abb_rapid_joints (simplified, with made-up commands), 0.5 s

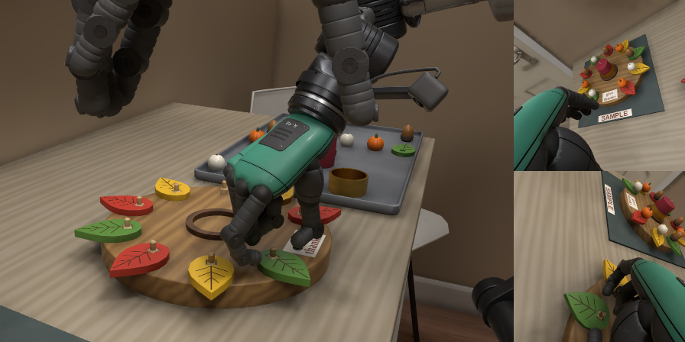R joints 79 32 -90 117 45 -63 50, 416 56 32, -2 0 -100, 74 68 -2, 26, tips 15 18 107, 17 75 107, 7 45 63, -10 43 56, -22 41 51. L joints 58 78 -29 132 71 -87 47, 440 269 232, 0 0 -100, -100 0 0, 96, tips 15 12 123, 21 -106 124, 4 -106 125, -13 -107 122, -28 -104 102. Torso joints 234. Base. Camera 416 530 282, 4 -95 -32, -100 -7 6
T_ROB_R: MoveAbsJ [79.4,31.7,-90.2,117.0,45.2,-62.7,50.2], v10, fine, tool0;
T_ROB_R: g_MoveTo 26.5;
T_ROB_R: Set_thumb [15.0,18.1,106.7];
T_ROB_R: Set_index [16.7,74.6,107.3];
T_ROB_R: Set_middle [6.6,44.5,63.0];
T_ROB_R: Set_ring [-9.9,43.1,55.9];
T_ROB_R: Set_little [-21.7,41.3,51.2];
T_ROB_L: MoveAbsJ [57.8,77.8,-28.7,131.9,70.9,-86.8,46.8], v10, fine, tool0;
T_ROB_L: g_MoveTo 96.0;
T_ROB_L: Set_thumb [15.1,12.0,123.1];
T_ROB_L: Set_index [21.1,-105.7,124.2];
T_ROB_L: Set_middle [4.0,-106.2,125.3];
T_ROB_L: Set_ring [-12.5,-106.9,121.5];
T_ROB_L: Set_little [-28.1,-104.4,102.2];
Set_torso [234.0];
Set_base [0.0,0.0,0.0];

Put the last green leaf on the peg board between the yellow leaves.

T_ROB_R: MoveAbsJ [82.6,31.8,-89.0,118.2,49.1,-64.5,50.1], v60, fine, tool0;
T_ROB_R: g_MoveTo 30.0;
T_ROB_R: Set_thumb [14.7,16.1,107.2];
T_ROB_R: Set_index [15.8,78.6,107.4];
T_ROB_R: Set_middle [6.6,43.1,73.0];
T_ROB_R: Set_ring [-9.8,38.8,63.4];
T_ROB_R: Set_little [-20.9,39.3,58.4];
